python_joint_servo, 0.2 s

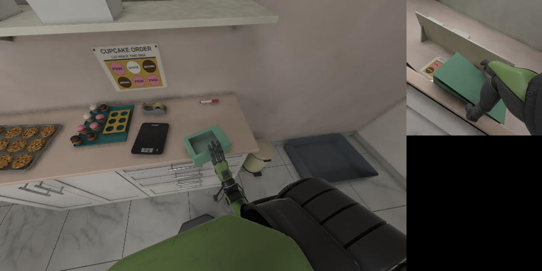R joints -25 6 89 48 2, 414 -177 28, 97 4 -24, 24 7 97, 96, tips 15 9 116, 27 143 97, 5 147 108, -18 145 97. Torso joints 799. Base. Camera 119 -25 645, 56 -20 -80, -34 -94 0
arm.servo_j([-0.428, 0.102, 1.562, 0.840, 0.032])
arm.gripper.move(0.096)
arm.move_thumb(0.015, 0.009, 0.116)
arm.move_index(0.027, 0.143, 0.097)
arm.move_middle(0.005, 0.147, 0.108)
arm.move_ring(-0.018, 0.145, 0.097)
torso.move(0.799)
base.move(0.000, 0.000, 0.000)

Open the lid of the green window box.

arm.servo_j([-0.446, 0.111, 1.600, 0.827, 0.037])
arm.move_index(0.026, 0.143, 0.098)
arm.move_middle(0.005, 0.146, 0.109)
